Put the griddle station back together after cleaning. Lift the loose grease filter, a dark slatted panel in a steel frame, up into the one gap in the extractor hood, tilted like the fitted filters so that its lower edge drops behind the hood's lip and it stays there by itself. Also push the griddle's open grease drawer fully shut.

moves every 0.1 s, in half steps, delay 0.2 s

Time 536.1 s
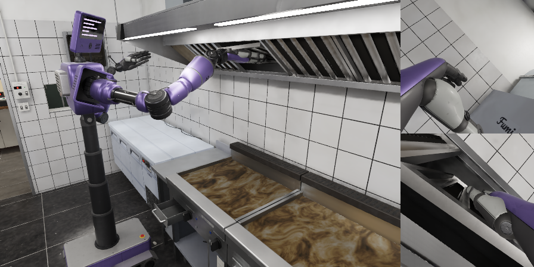C518 R583483673553425540565566538052t597681630i547751670m508768679r469753671l431713652e442561552 L364511872594485469476534409168t526519716i537318718m507317719r478316713l451319680e245649844

Rt496502500r500500501l500501499
R496484496t501500500m499493507l500499502
R494484495505500494500t501500500i500498502m499494506
R493484491510500495500t498501500r500499501
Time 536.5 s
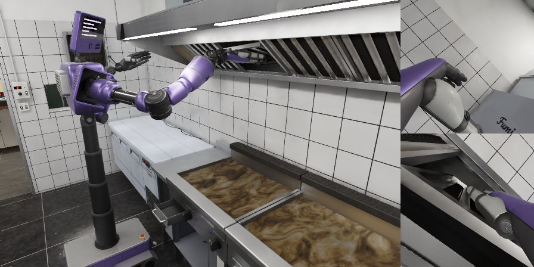C518 R583483673553426540565566537052t597682630i547751670m508769678r469755669l429718645e442561552 L364511872594485469476534409168t526519716i537318718m507317719r478316713l451319680e245649844

R491486487512500497500t499500500m500493507r499500500l500499502
R491486483514500497500t497501500l501499502
R495484486512500495500t503499500r500499501
R502486494510500495500t502499500m500493508r500497503
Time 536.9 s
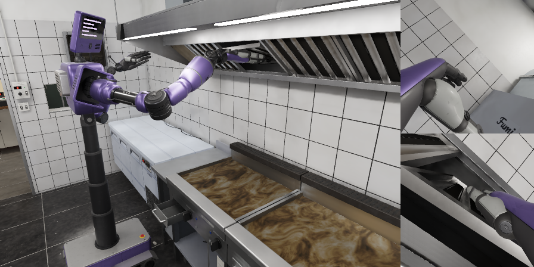C518 R583483672554425538564566539051t596682630i547751669m507769678r469755669l430716648e442562551 L364511872594485469476534409168t526519716i537318718m507317719r478316713l451319680e245649844

R510486503r500499501
R517488513r501497502
R521490516r501497502l500499501
R526494518i499498503r501497503
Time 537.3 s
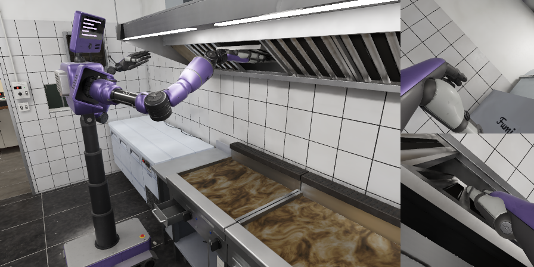C518 R584483670555424536563566542052t597682630i547751669m508768678r469755669l430715649e442563552 L364511872594485470476534409168t526519716i537318718m507317719r478316713l451319680e245649844

R530494522505500494500i499499502r500497504
R536494523506502496500t499500500r500498503
R536494527504502496500
R534494527504500496500t499501500e543518589
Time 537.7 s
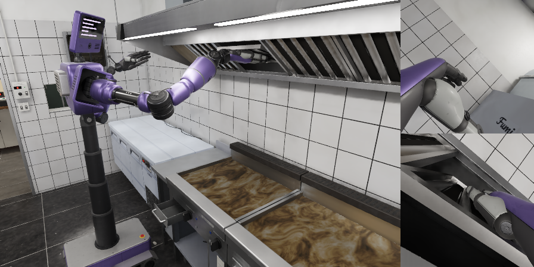C518 R589484674556425536562567541051t598682630i547750670m507767679r469753670l430715650e445562557 L363511871594485470476534409168t526519716i537318718m507317719r478316713l451319680e245649844

R534494525504500498500t498501500m500496505
R534494523t499501500i500500499
R534496525504500498500m500496504r500499501
R536498527504500500500i500501499m500496504l499500500
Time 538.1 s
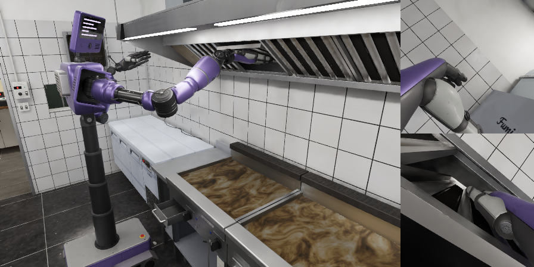C518 R597485679558427537561568540050t597682630i546750671m507767680r469753671l430715650e450561564 L364511872594485470476534409168t526519716i537318718m507317719r478316713l451319680e245649844

R536496527504502500500t502499500m500497503
R534496527502502502500i500501499r500500501
R534498525502502504500m500498502
R534498525502500504500t499500500l501499500
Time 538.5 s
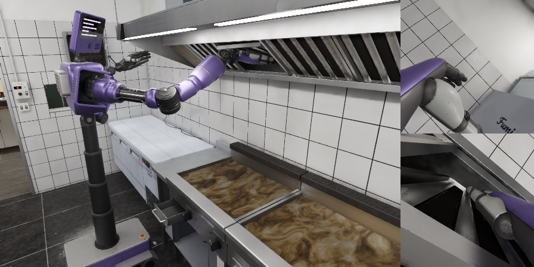C518 R605486683559428537560570540051t598682630i546751670m508767680r469753671l430715649e453559571 L364511872594485470476534409168t526519716i537318718m507317719r478316713l451319680e245649844

R536500525500500504500m500499501r499499501
R536500527500500506500t498500501r499500500l501499501
R534502525501502508500m500500501l500498502
R528502526501502508500t499500501r500499501
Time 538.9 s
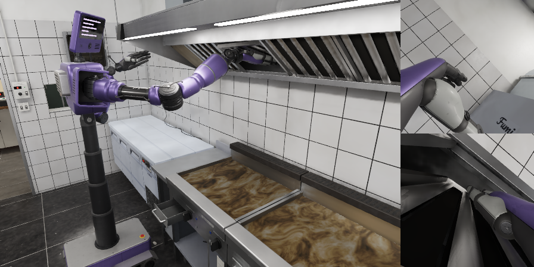C518 R613488688561430537558572539051t598682630i547751669m508766680r469754671l430715648e456555578 L364511871594485470476534409168t526519716i537318718m507317719r478316713l451319680e245649844

R522502522498502506500t499501500m501500500r500499500l500498503
R520502518498502506500m500501498l500498503
R517502517r501500500
R515502517501502508500t502499500e518482575
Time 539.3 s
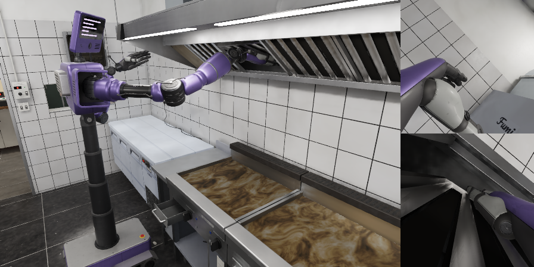C518 R620489692564433537555574539051t597682631i547751669m508767681r469753670l430716648e459550586 L364511872594485470476534409168t526519716i537318718m507317719r478316713l451319680e245649844

R513502515t499500500m500501499
R513502517t501499500l500498503
R511502513502502502500t499500500
R509500511
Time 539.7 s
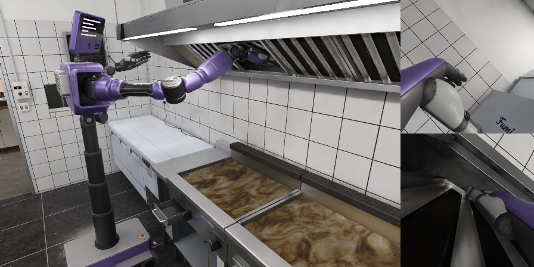C518 R622490694566435538553576538052t597682630i546751669m508768679r469754670l431715648e459549588 L363510871594485470476534409168t526519716i537318718m507317719r478316713l451319680e245649844

Rt499501500
Rm500501499
Rt500500499l499498502
R503496508t502500499
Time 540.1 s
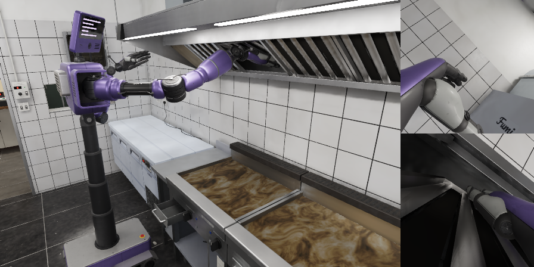C518 R623490694567437539551577537052t597682630i546751669m508768679r469754671l431715649e459547588 L363511871594485469476534409168t526519716i537318718m507317719r478316713l451319680e245649844

R500494504t501500500
R494492498m499501499
R487488493t500500501
R481482487506500498500t502499500
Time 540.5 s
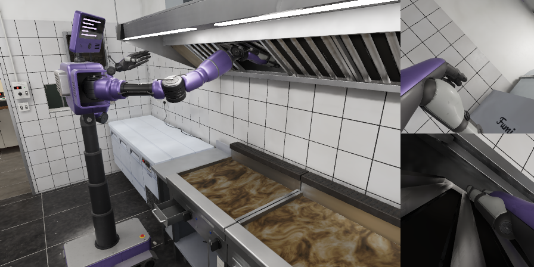C518 R623490694567436539552577537052t599682629i546751669m508768678r469754671l430715649e459548588 L364511872594485469476534409168t526519716i537318718m507317719r478316713l451319680e245649844

R477476486506500498500t502499500m501500500
R475470486506500498500t499500500m501499501l501497503
R475464490506500496500t498500500
R477462492505500494500t497501500
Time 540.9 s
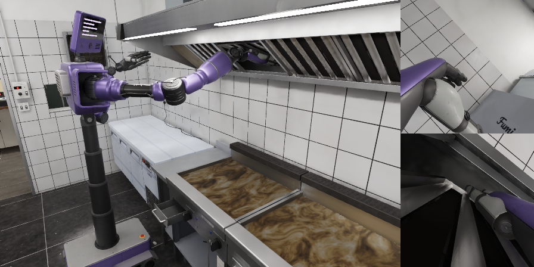C518 R620487691563431536556573541053t600681630i546751669m507769677r470754670l430715648e458552585 L364511872594485469476534409168t526519716i537318718m507317719r478316713l451319680e245648844

R479460494507500493500t497501500
R482458495508500495500t497501500
R482456495506500496500
R484454495504500498500t498501500
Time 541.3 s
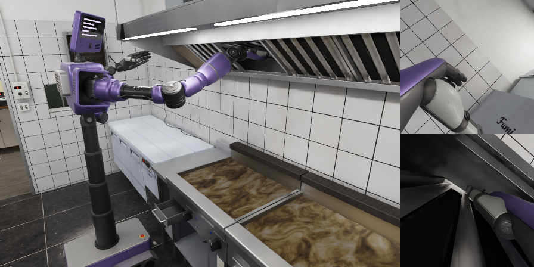C518 R617480689558425532561566544052t597682630i546751669m508769678r470754670l430715649e458556585 L364511872594485469476534409168t526519716i537318718m507317719r478316713l451319680e245648844

R484454497504500500500t498501500
R484454499504500500500
R486460501504500500500t501500500
R490468501t502499500
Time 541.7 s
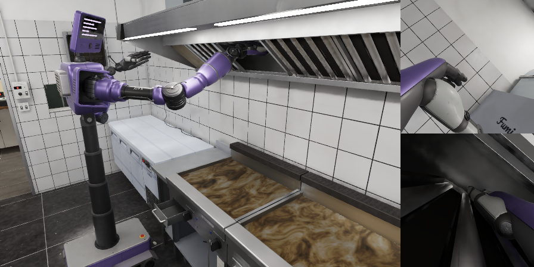C518 R614471687552420529565559547051t594683630i546751669m508769678r470754670l430715649e459557588 L364511872594485469476534409168t526519716i537318718m507317719r478316713l451319680e245648844

R490478501500500504500t503499500
R490484499t503499500
hold
hold
